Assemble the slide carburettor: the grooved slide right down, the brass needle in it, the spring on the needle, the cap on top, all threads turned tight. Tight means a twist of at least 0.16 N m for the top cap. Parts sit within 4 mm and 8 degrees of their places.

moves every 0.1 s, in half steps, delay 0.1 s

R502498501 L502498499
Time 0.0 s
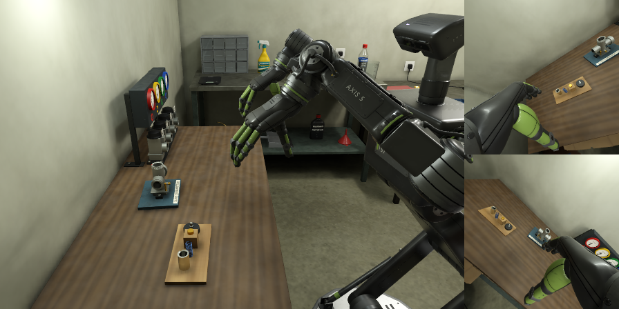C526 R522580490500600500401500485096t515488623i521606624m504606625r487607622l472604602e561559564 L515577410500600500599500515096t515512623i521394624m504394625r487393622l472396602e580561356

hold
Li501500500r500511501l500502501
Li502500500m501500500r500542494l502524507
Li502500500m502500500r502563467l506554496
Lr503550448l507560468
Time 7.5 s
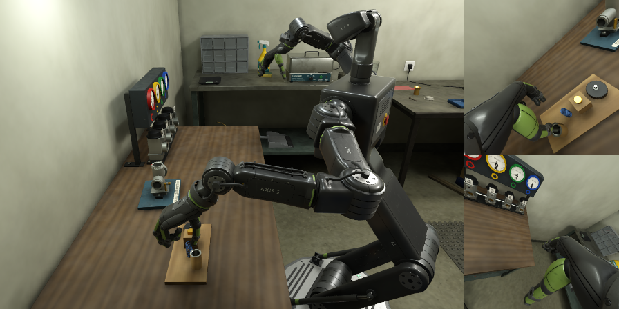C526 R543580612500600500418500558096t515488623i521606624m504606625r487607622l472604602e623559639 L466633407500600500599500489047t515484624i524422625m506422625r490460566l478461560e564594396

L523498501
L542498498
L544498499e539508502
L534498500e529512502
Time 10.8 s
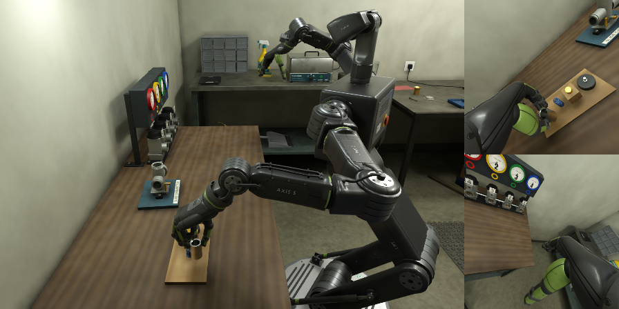C526 R543580612500600500418500558096t515488623i521606624m504606625r487607622l472604602e623560639 L474631408500600500600500492021t515474624i523439626m506437626r490460559l479461554e572596396

L463452581498468499500t500489497e445472496
L457460591499466502500i499505498l500499499e427472500
L457464593500464500500m500507497r499499499e412476506
L459464594500464500500e397482516
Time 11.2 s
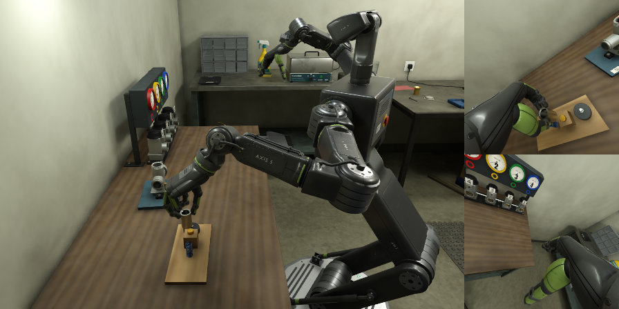C526 R543580612500600500418500558096t515488623i521606624m504606625r487607622l472604602e623560639 L466621425500600500599500515021t515474624i524439625m506437626r490459557l479459552e560590396

L459464592500464500500
L459462592500464500500i499504499m499506498r500498499l500499499
L459462592500464500500
L460466595499464502500
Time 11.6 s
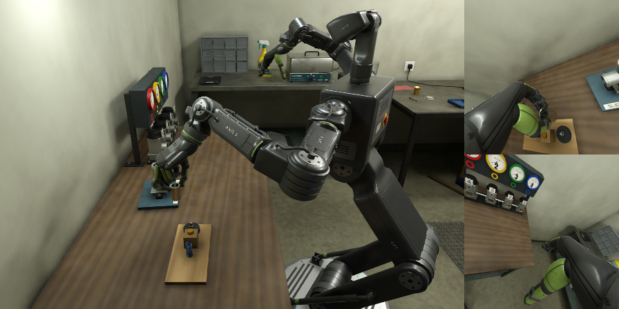C526 R543580612500600500418500558096t515488623i521606624m504606625r487607622l472604602e623559639 L457614445501600500591500541021t515474624i523439625m506438626r490458556l478458551e536586402

L460468595499464502500
L459474594500464500500
L459484594500464500500
L461494593500466500500e421478599
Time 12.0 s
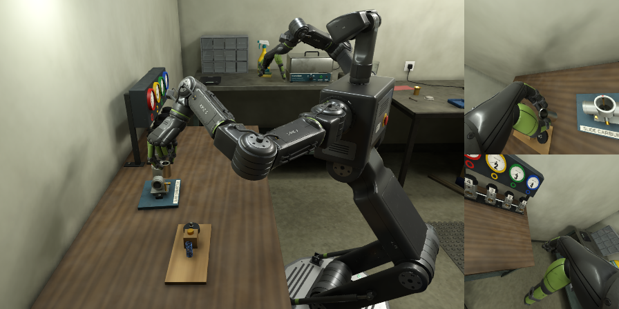C526 R543580613500600500418500558096t515488623i521606624m504606625r487607622l472604602e623559639 L448608466501600500576499564021t515474624i523439625m506437626r490457556l478458551e511583419

L464500591499466502500e437458598
L467500580499468504500e450454594
L473502569499474502500e464464583
L479502554500480500500e475480568
